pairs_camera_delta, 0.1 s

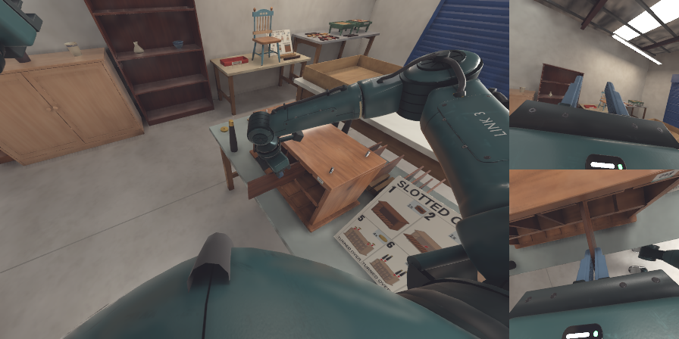R 80 11 571, 31 51 80, 47 65 -60, 5. L -346 -275 227, -8 -96 27, 100 -6 6, 42. Base. Head -11 47. Camera 648, 0 -68 -73

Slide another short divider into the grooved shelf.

R: position x=+21 y=-9 z=+5 rotation rx=-0.3 ry=+0.0 rz=+0.4 grip=-5 | L: position x=+0 y=+0 z=+0 | base forward=+0 left=+0 turn_left=+0.0
